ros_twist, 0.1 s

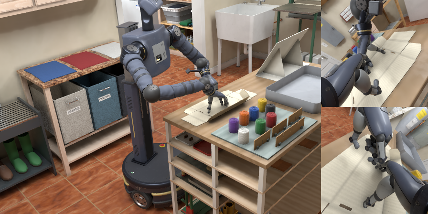R 503 -20 12, 2 1 -100, 28 96 2, 96, tips 14 -16 121, 20 106 123, 2 113 122, -13 108 121, -28 104 102. L 435 33 45, 17 -14 -97, -75 62 -22, 26, tips 16 -18 106, 16 -75 107, 6 -43 74, -10 -40 67, -22 -39 60. Base. Camera 1312 -1675 973, -53 72 -45, 83 55 -9

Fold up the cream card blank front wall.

right_twist: {linear: {x: 0.015, y: -0.004, z: 0.000}, angular: {x: 0.00, y: 0.00, z: 0.00}}
right_gripper: {position: 0.094}
right_thumb: {thumb_x: 0.001, thumb_y: 0.031, thumb_z: -0.001}
right_index: {index_x: -0.005, index_y: -0.013, index_z: 0.003}
right_middle: {middle_x: 0.000, middle_y: 0.000, middle_z: 0.000}
right_ring: {ring_x: 0.000, ring_y: 0.000, ring_z: 0.000}
right_little: {little_x: 0.000, little_y: 0.000, little_z: 0.000}
left_twist: {linear: {x: -0.050, y: 0.031, z: 0.008}, angular: {x: 0.00, y: 0.00, z: 0.00}}
left_gripper: {position: 0.026}
left_thumb: {thumb_x: 0.000, thumb_y: 0.000, thumb_z: 0.000}
left_index: {index_x: 0.000, index_y: 0.000, index_z: 0.000}
left_middle: {middle_x: 0.000, middle_y: 0.000, middle_z: 0.000}
left_ring: {ring_x: 0.000, ring_y: 0.000, ring_z: 0.000}
left_little: {little_x: 0.000, little_y: 0.000, little_z: 0.000}
cmd_vel: {linear: {x: 0.000, y: 0.000}, angular: {z: 0.00}}
